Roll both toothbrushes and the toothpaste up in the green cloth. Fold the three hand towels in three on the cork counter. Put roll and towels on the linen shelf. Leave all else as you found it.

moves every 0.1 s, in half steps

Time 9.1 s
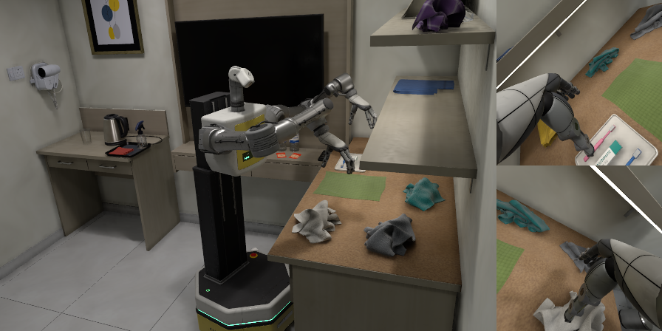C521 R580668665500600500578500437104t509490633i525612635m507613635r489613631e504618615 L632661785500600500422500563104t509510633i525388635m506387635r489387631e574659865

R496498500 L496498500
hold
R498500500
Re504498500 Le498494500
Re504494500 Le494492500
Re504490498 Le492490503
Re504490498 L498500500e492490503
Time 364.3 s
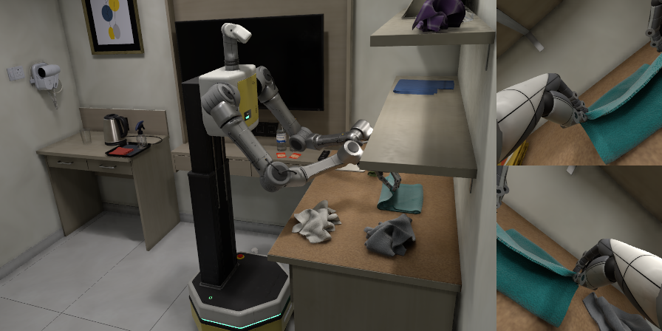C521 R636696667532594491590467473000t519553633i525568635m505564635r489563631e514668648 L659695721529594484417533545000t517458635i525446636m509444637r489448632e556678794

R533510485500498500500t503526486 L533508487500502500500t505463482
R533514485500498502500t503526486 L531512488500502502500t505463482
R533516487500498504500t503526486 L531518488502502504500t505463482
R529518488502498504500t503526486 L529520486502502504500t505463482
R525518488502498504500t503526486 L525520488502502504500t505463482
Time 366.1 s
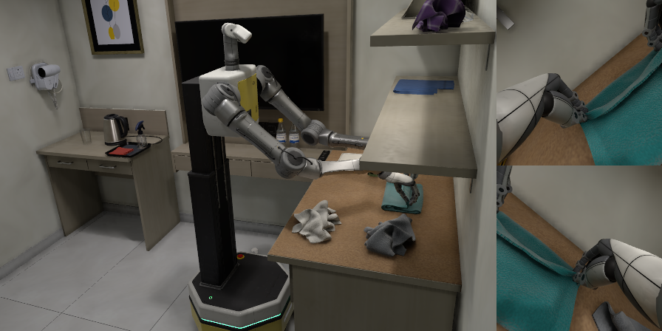C521 R651710661519598494594480474000t519552633i525568635m505564635r489563631e530657656 L674708715518598490415521548000t517458635i525446636m509444637r489448632e570667782

Rt503526485 Lt505463482
Rt503527486 Lt505463482
R496496500t503527486 Lt505463482
Rt503527486 Lt505463482
Rt503527485 Lt505463482
Rt503526485 Lt505463482
Rt503526485 Lt505463482
R498496500t503526486 Lt505464483m496513493
R500496500t501515492i499489497m501496498r500502501 L500500498t503474489i497510495m497506495r500495500
R504496498500500498500t498493499i500498499m501503499r500507501 L504504498t500496496i499494499m499493498r500490500
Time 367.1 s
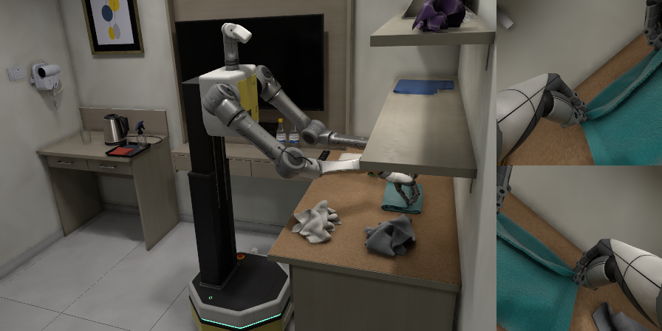C521 R652709661519598494594480474000t519552633i525568635m506564635r489564631e530657656 L674708715518598490415521548000t517457635i526444636m506444636r489445631e571666781

R506496498t496478501i500504500m501508500r500510500 L504504496498500498500t498512499i500485500m501484499r500477502
R504496498500500498500t496477502i500506501m500509501 L504504498t497516500i499484500m500484500r500484500
R502498498500500498500t497482501 L502502498t497515501i499487500r500492499
R498498498t499494501i500502501m500502501 Lt499506500i499495499r500498499
Rt500499500 Lt500501500m500500501
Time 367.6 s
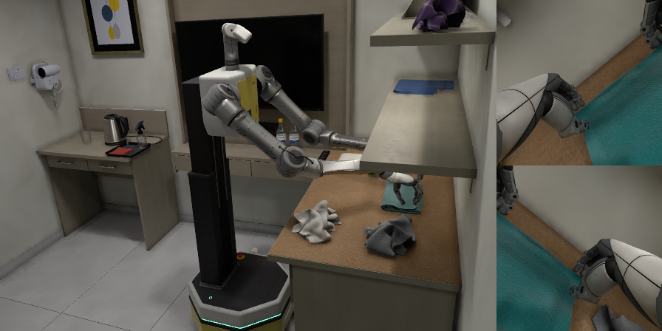C521 R653709661521598494594479474030t515527634i525573636m506573635r489573631e531656657 L675710714519598489415522548030t515472634i524427635m506427635r489427632e571666780

Rt500501500m500499500 Lt500499500i500501500m500501500
hold
hold
R500500498500500498500 L500498500500500498500
R504500498500500496500 L504500498498500496500
R508502497498500494500 L508502495498500494500
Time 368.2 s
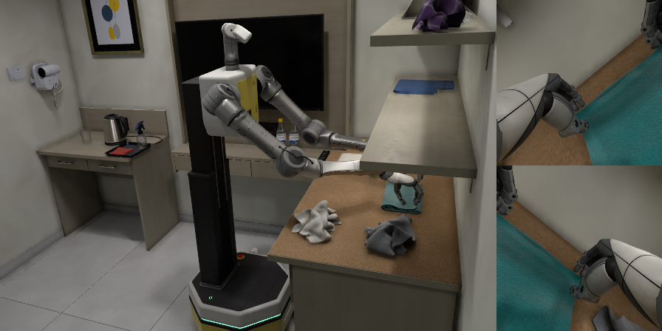C521 R654709660522597494594477474028t515528634i525573636m506573635r489573631e531656657 L676710714520597488415523548028t515472634i524427635m506428635r489427632e571666780

R510504495498500494500 L510504495498500494500
R510504495498500494500 L510504495498500494500
R506502498 L508502497
R502498500
R498496498500500498500
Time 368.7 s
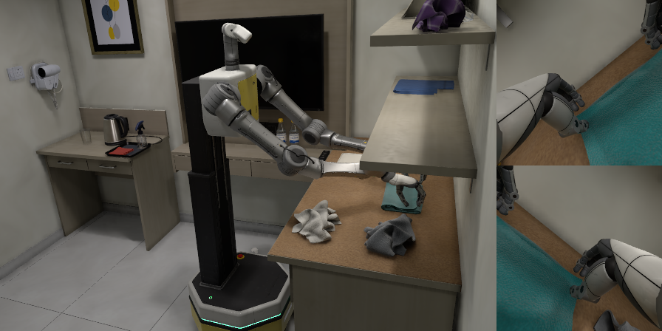C521 R656711659525596493593474474028t515528634i525573636m506573635r489573631e533656660 L679711713523596487416527547028t515471634i524427635m506428635r489427632e572665778

hold
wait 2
L498498500
Rt500499500i500501500m500502500r500502500 L498496500t500502500i500498500m500498500r500498500
R496494502t499495500i500505500m500505500r500505500 L496492500t499505500i500495500m500494500r500495500
R494488502t499493500i500507500m500507500r500507500 L496488500t499507500i500493500m500493500r500493500
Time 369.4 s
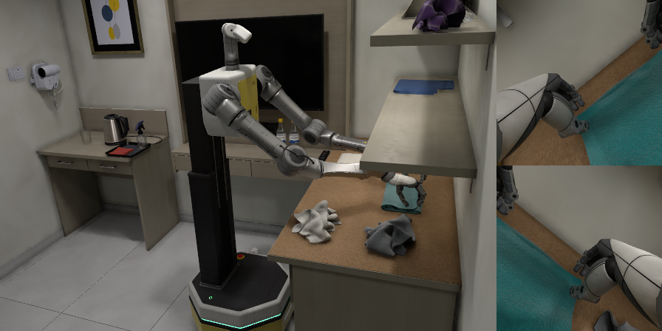C521 R656710659526596493593473474032t515527634i525575636m506575635r489576631e532656659 L679711713523596487416527547032t515474634i524425635m506425635r489424632e572665778

R492480501500500502500 L494480502
R490476501 L492474505500500502500
R488472503502500502500e501492482 L488472507m500499500
R486472503 L488472507
R482472501 L484472507
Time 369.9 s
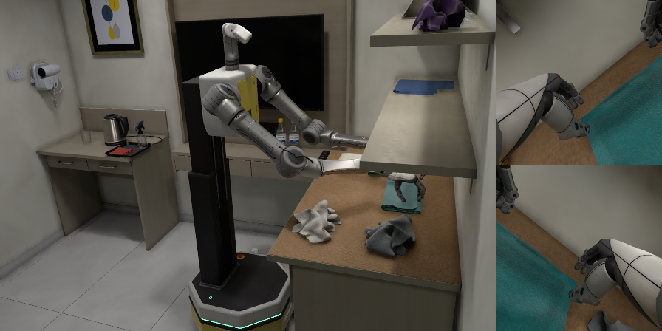C521 R654705660525597493593474474042t514521634i525580636m506580635r489581631e531656655 L677705714522597487416526547042t514479634i524420635m506420635r489419632e571666781

R476476504 L479472512
R464476505 L469474518
R456474507 L464474523
R450472506 L460474525e487516535
R452476506 L460476523
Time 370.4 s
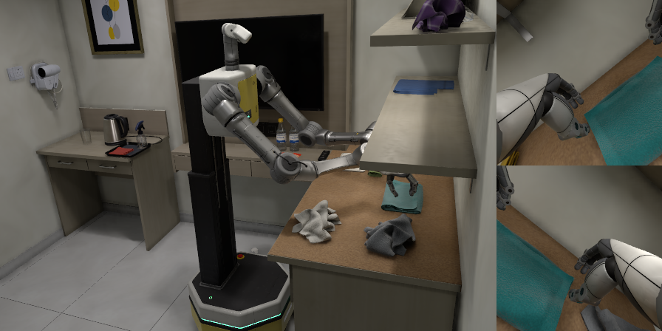C521 R647699661525597493593474474042t514521634i525580636m506580635r489581631e523660648 L671699718523597487416526547043t514479634i524420635m506420635r489419632e567670789

R462482505 L467482520
R474488504 L477488514
R484494501 L488492507
hold
L498498500
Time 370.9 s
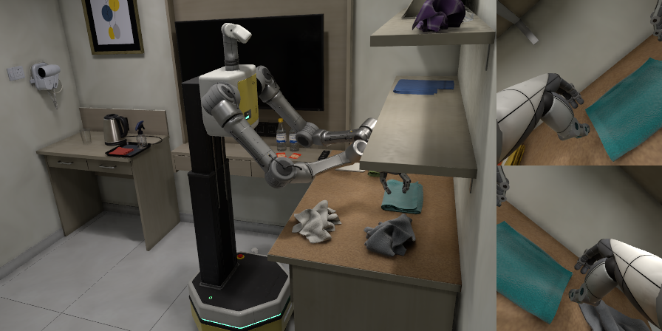C521 R640696662524597493593475474042t514521634i525580636m506580635r489581631e519662646 L665696722522597487416526547043t514479634i524420635m506420635r489419632e565673793

hold
B499500500
B492500500
B478500500
B462500500
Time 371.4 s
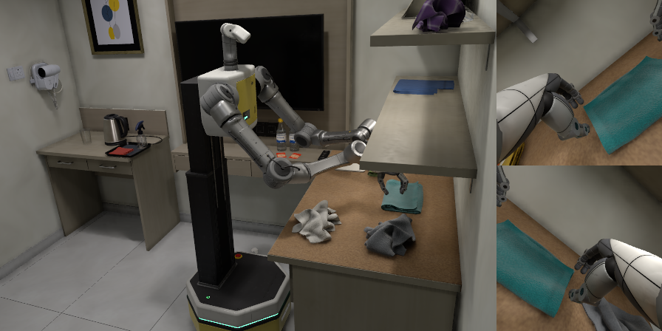C521 R638697663524597494593475474042t514521634i525580636m506580635r489581631e516662647 L663697723522597487416525548043t514479634i524420635m506420635r489419632e561673794

B450500501
B442500501
B439500501
B441500500
B449500500
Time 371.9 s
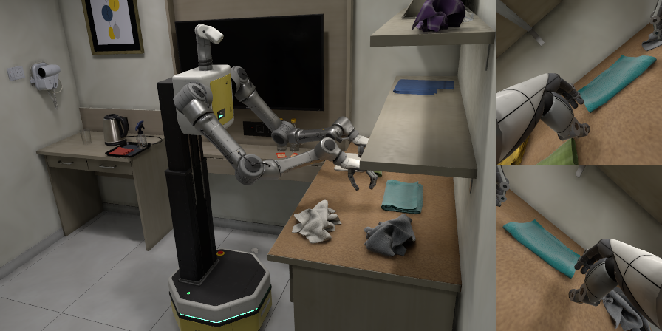C521 R607696675525597493593475474042t514521634i525580636m506580635r489581631e490662658 L632696736522597487416526547043t514479634i524420635m506420635r489419632e535673805

B461500500
B476500500
hold
hold
hold
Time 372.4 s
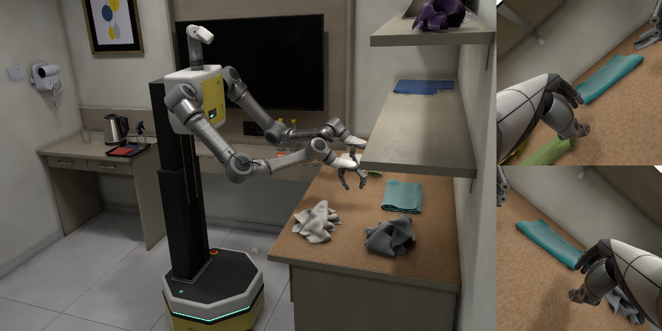C521 R601697678524597494593475474042t514521634i525580636m506580635r489581631e480662662 L625697738522597487416525547043t514479634i524420635m506420635r489419632e525672809

hold
hold
hold
hold
hold
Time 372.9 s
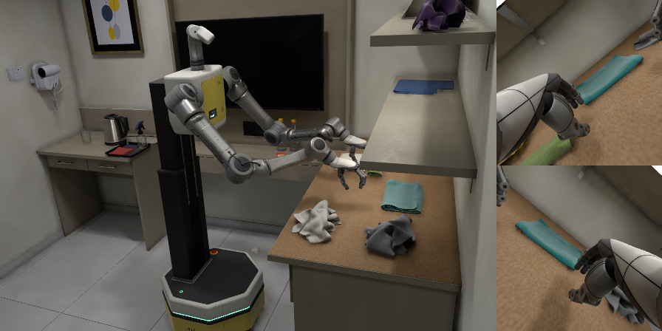C521 R600696678524597493593475474042t514521634i525580636m506580635r489581631e479662662 L625696738522597487416526547043t514479634i524420635m506420635r489419632e525673809

hold
hold
hold
R496490500e504490502 L496490500e504490496
R498476500e504474502 L498474500e504474496
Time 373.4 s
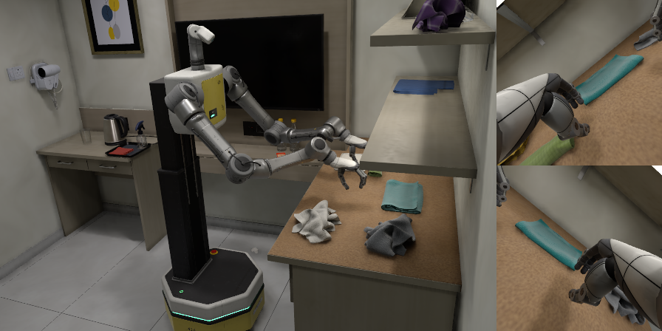C521 R600696678524597493593475474042t514521634i525580636m506580635r489581631e479662662 L625696738522597487416526547043t514479634i524420635m506420635r489419632e525672809

R498458500e504460502 L498458500e504458496
R498446500e506452502 L498446500e506450498
R496444500e506452502 L496444500e506450498
R498448500e506452502 L498448500e506452496
R498462500e504456504 L498462500e502456494
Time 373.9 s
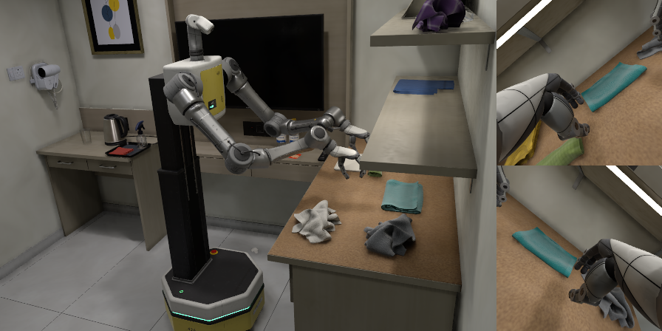C521 R600682678525597493593475474042t514521634i525580636m506580635r489581631e479651661 L625683738522597487416526547043t514479634i524420635m506420635r489419632e525662810

R498480500e502468506 L498480500e500466494
hold
hold
hold
hold
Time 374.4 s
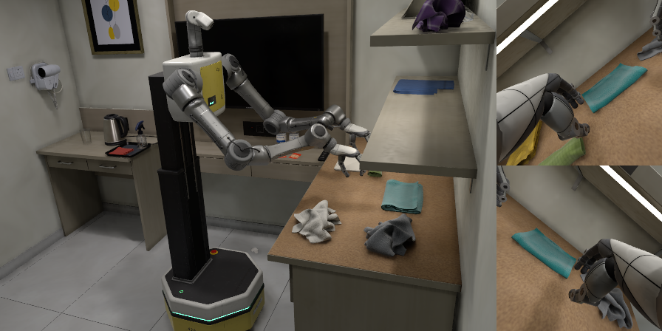C521 R600681678524597493593475474042t514521634i525580636m506580635r489581631e479647662 L625682738522597487416526547043t514479634i524420635m506420635r489419632e524658809

R492496499500502500500 L492494501498502500500
R486498499500504502500 L486494501498506502500
R476502498502508506500 L476494502496510506500
R470504496503512508500 L468494502493514509500
R462506495503514508500 L460492503491518511500
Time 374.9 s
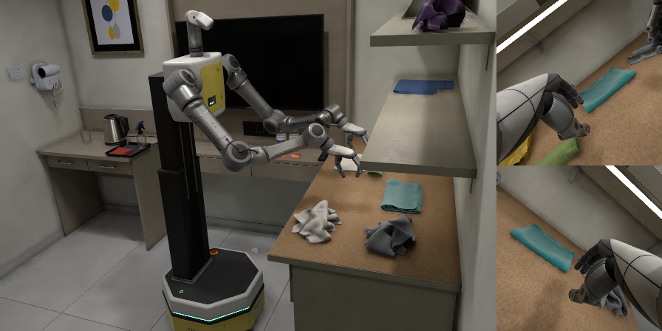C521 R595682678520598493592479468042t514521634i525580636m506580635r489581631e478649662 L620681738517597482419524553043t514479634i524420635m506420635r489419632e524658813

R456506495503516510500 L454492501491522513500
R449508494505518512500 L450492502491524515500
R445510492505518512500 L446492500491526517500
R445510492505520514500 L446490500491526517500
R445510492505520514500 L444490500491526519500
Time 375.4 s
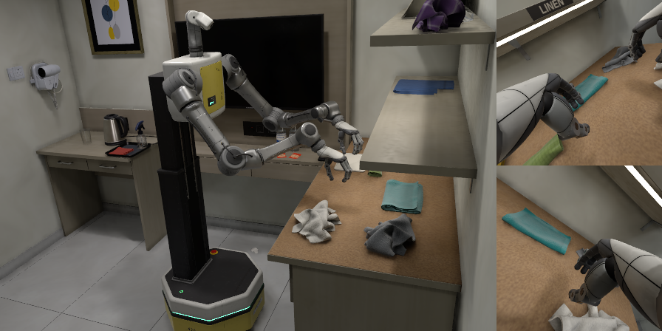C521 R582685676510599495587489452042t514521634i525580636m506580635r489581631e472653663 L606679738500596473429519568043t514479634i524420635m507420635r489419632e524658823

R449508494505518512500 L446490500491526519500
R451510492505518510500e486510499 L450492502493526517500
R457506493505516510500 L458492501493522515500
R463506493505512508500 L464492501495518512500
R474504496504508506500 L474494498497512510500
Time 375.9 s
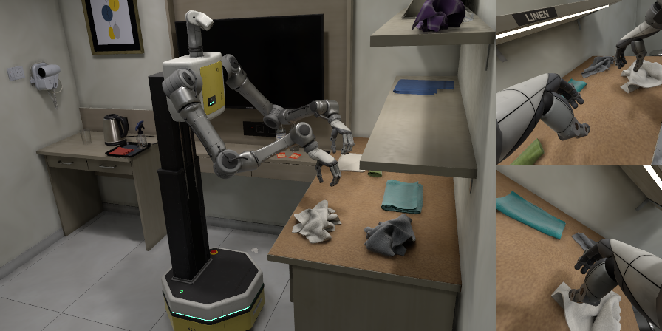C521 R571687674502600499581498441042t514521634i525580636m506580635r489581631e467657663 L595678738482594470441514579043t514479634i524420635m507420635r489419632e525656829

R482502497502506504500 L482496499499508508500
hold
R496498500500502502500 L496498500500502500500
hold
hold
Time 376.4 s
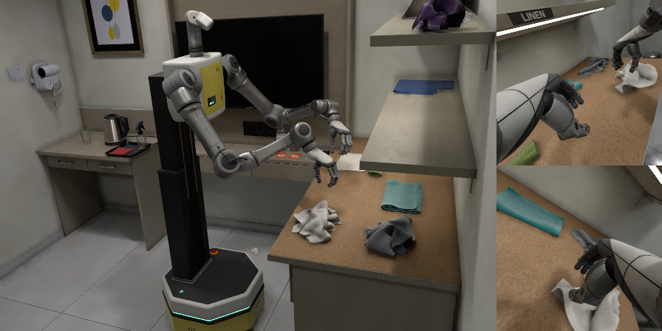C521 R570688674500600500579500439042t514521634i525580636m506580635r489581631e467657664 L593678738479593470443513581043t514479634i524420635m506420635r489419632e525655830

R502504494t500503500i500497500m500498500r500498500
R505510490500502500500t500504500m500499500r500497500
R511520481500504500500t501509499i500495499m500498500
R516526479500506498500t500501500i500498500m500499500
R520534472500508498500i500501500m500499500
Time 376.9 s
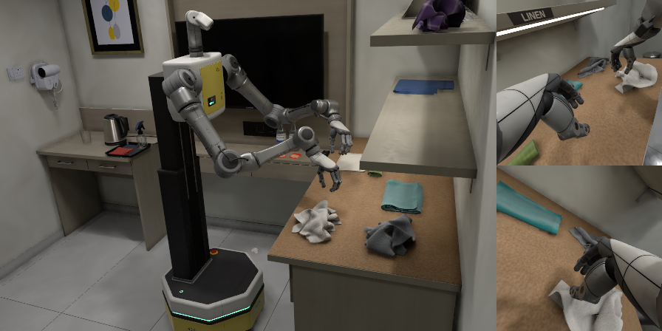C521 R572692671500600500578500437033t515528634i525575635m506578635r489578631e468657664 L593678738479593470443513581043t514479634i524420635m506420635r489419632e525655830

R522538472500508500500
R520538472500508500500i500501500
R516538479500506498500t500499500
R507536485
R501532492
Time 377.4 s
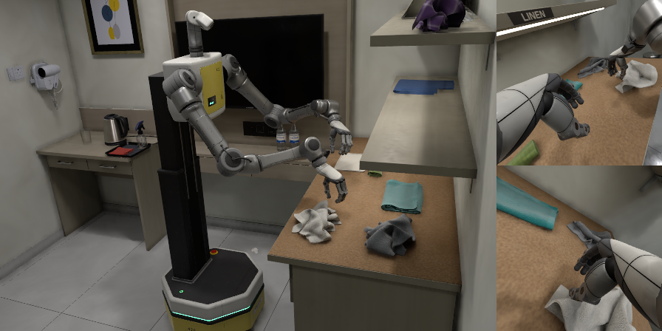C521 R577703665500600500574500433037t514524634i525577636m506578635r489578631e470656666 L593678738479593470443513581043t514479634i524420635m506420635r489419632e525655830

R500530496
R498530498
R498530498
R498528500e506498504
R498522500
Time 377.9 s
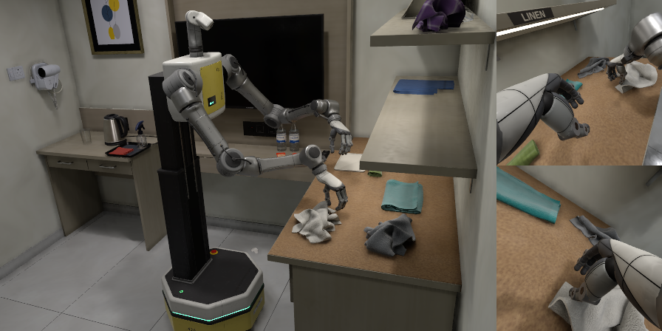C521 R577711665500600500574500433037t514524634i525577636m506578635r489578631e470657668 L593678738479593470443513581043t514479634i524420635m506420635r489419632e525655830

R498516500
R494512502
R490508507
R487506511
R485504513
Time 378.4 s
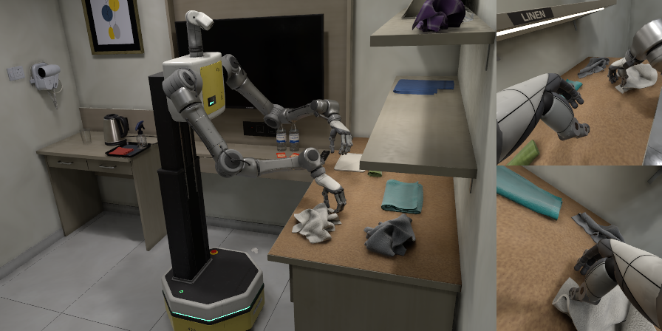C521 R576714666500600500574500433037t514524634i525577636m506578635r489578631e469658668 L593678738479593470443513581043t514479634i524420635m506420635r489419632e525655830

R485502511
R487502509
hold
hold
hold
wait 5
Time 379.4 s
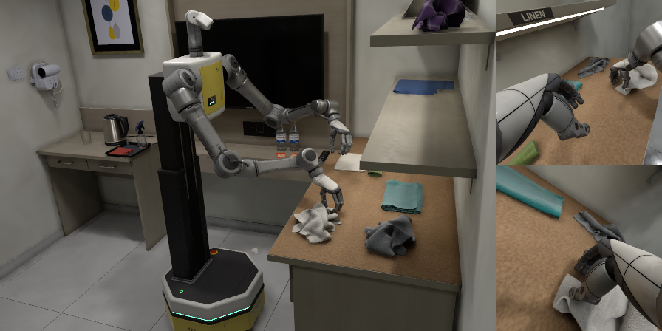C521 R574714668500600500574500433037t514524634i525577636m506578635r489578631e467659669 L593678738479593470443513581043t514479634i524420635m506420635r489419632e525655830

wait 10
R498502502
R498506504
R498508504
R500506502
R498504502
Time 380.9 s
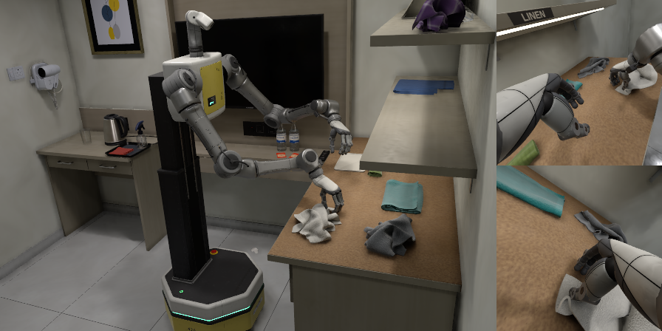C521 R574716668500600500574500433037t514524634i525577636m506578635r489578631e467660670 L593678738479593470443513581043t514479634i524420635m506420635r489419632e525655830

R498500500
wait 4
R498500500
R498502500
hold
R498502500
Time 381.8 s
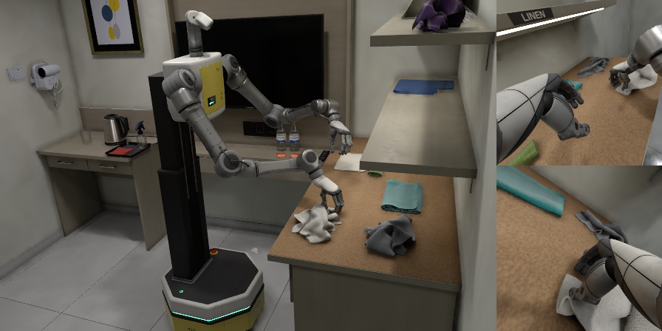C521 R575717669500600500574500433037t514524634i525577636m506577635r489578631e468660670 L593678738479593470443513581043t514479634i524420635m506420635r489419632e525655830

hold
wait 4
Rt500503500i500496500m500496500r500497500
Rt501505500i500495500m500495500r500495500
Ri500494500m500495500r500495500
Rt501505500i500494500m500495500r500495500
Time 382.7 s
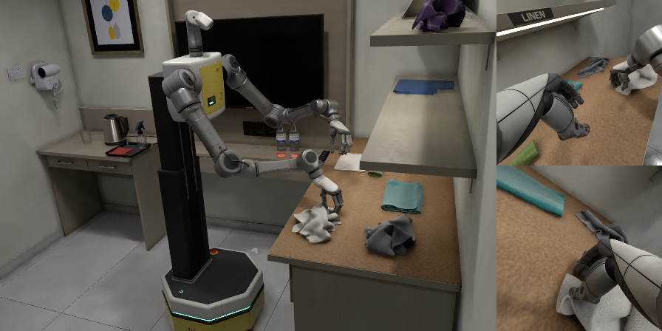C521 R574717669500600500574500433031t514525634i525572636m506573635r489573631e468660670 L593678738479593470443513581043t514479634i524420635m506420635r489419632e525655830

Rt501506500i500494500m500495500r500495500
Rt501506500i500494500m500495500r500495500
R498504498t500503500i500494500m500495500r500495500
Ri500494500m500495500r500495500
R498502498i500494500m500495500r500495500
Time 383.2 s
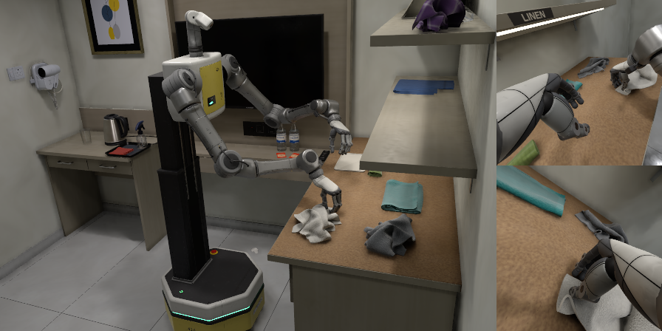C521 R574717669500600500574500433020t514526635i525562636m506564635r489564631e468660670 L593678738479593470443513581043t514479634i524420635m506420635r489419632e525655830

Ri500494500m500495500r500495500
Ri500493500m500495500r500495500
Ri500493499m500495500r500495500
Ri500494499m500495500r500495500
Rm500494500r500495500
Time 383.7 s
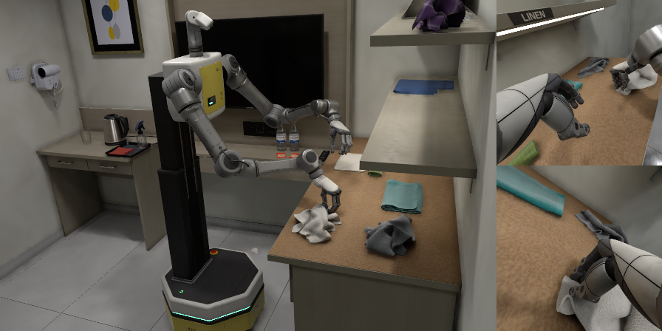C521 R574716669500600500574500433012t514526635i525552635m506556636r489556632e468660670 L593678738479593470443513581043t514479634i524420635m506420635r489419632e525655830

Rm500494499r500495500
Rt501510498i499498499m500499499r500496500
Rt502515497i499497499m500500499
Rt502518497i499497499m500499499
Rt501514497
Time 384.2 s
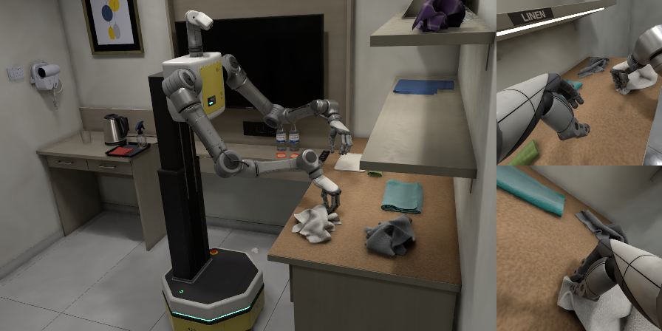C521 R574717669500600500574500433002t516532634i524548634m506553635r489552632e468660670 L593678738479593470443513581043t514479634i524420635m506420635r489419632e525655830

R498504500t501513497
Rt501513497m500497499
R498502498t501513497
Rt501513497
Rt501513497
Rt501513497
Rt501513497m500497499
Rt501513497
Rt501513497
Rt501513496m499496498
R498502498t501513496
Rt501513496
Rt501513497
Rt501513497
Rt501513497
Rt501513497
Rt501513496
Rt501513496
Rt501513496
Rt501513497
Rt501513497
Rt501513497
Rt501513496
Rt501513496
Rt502521493i498492496m500494497
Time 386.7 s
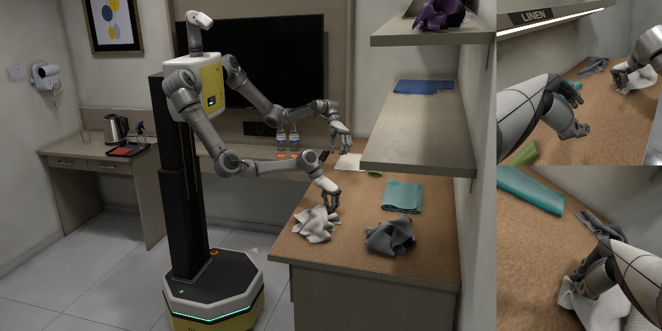C521 R574717669500600500574500433001t516533635i524549634m506553635r489552632e468660670 L593678738479593470443513581043t514479634i524420635m506420635r489419632e525655830

R498500498t504531488i496487493m499491495
R498496498500502500500t504535486i495486493m499490495
R500490500t504534486
R500484500t504534485i495485492
R498480500t504534485m499488494
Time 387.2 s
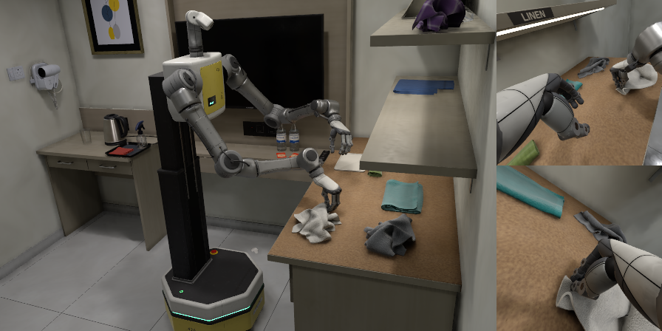C521 R575715669500600500573500432000t516535634i524548634m506554636r489552632e468660670 L593678738479593470443513581043t514479634i524420635m506420635r489419632e525655830

R496480500t504534486
R498478500t504534486
R500472502t503530487m503493496
R500464502498498498500t503529487
R498452506498496498500t503529487
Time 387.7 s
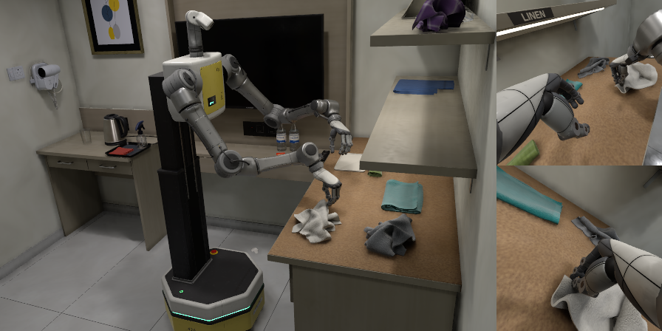C521 R575708669501600499574499433000t517542633i526552635m507547633r489551631e468659669 L593678738479593470443513581043t514479634i524420635m506420635r489419632e525655830

R499442508498494498500t503528487
R501436510498494496500t503527487
R501438510496494496500t503527487e511488487
R501446510496494496500t503527487e511488487
R501458508t503527487
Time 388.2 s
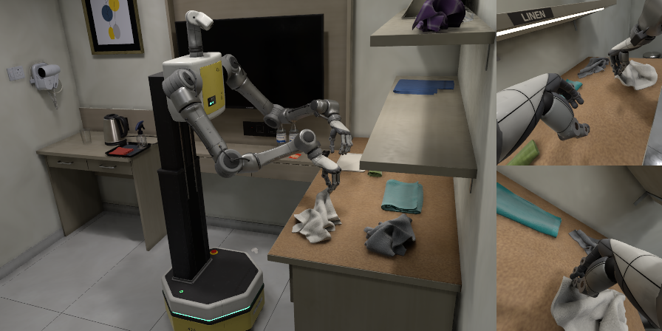C521 R575693671504600497577495437000t517543633i526552635m507547633r489551631e468657666 L593678738479593470443513581043t514479634i524420635m506420635r489419632e525655830

R500474504t503527487
R500488502500498500500t503527487
R498496500t503527487
Rt503527487
Rt503527487
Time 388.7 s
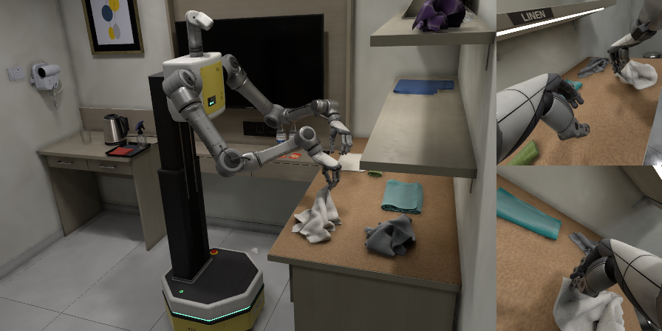C521 R576691672504600497578495437000t517543633i526552635m507547633r489551631e469657666 L593678738479593470443513581043t514479634i524420635m506420635r489419632e525655830

Rt503527487
Rt503527487
Rt503527487
Rt503527487
R498496500t503527487
R496490500t503527487 L498498502498498502500
R496482500498498498500t503527487 L498498504498496504500
R494472500498496496500t503527487 L498498506496494506500
R494462502498496496500t503527487 L499498508495492508500
